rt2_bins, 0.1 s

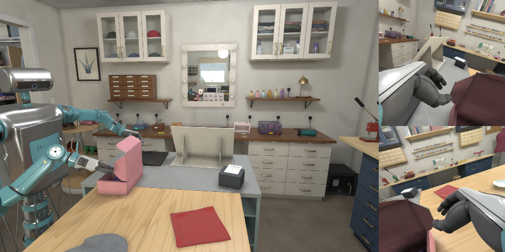R 522 -109 174, 47 67 -57, 82 -57 0, 23, tips 16 28 124, 21 66 125, 4 66 125. L 524 251 174, 46 -68 -57, -83 -56 0, 24, tips 15 -27 124, 21 -66 125, 4 -66 125. Base. Camera 1005 -979 585, -12 97 -22, 99 12 -1

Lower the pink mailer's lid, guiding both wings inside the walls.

0 129 123 130 136 125 126 192 128 128 128 128 128 128 128 128 128 130 133 131 120 125 130 191 128 128 128 128 128 128 128 128 128 128 128 128
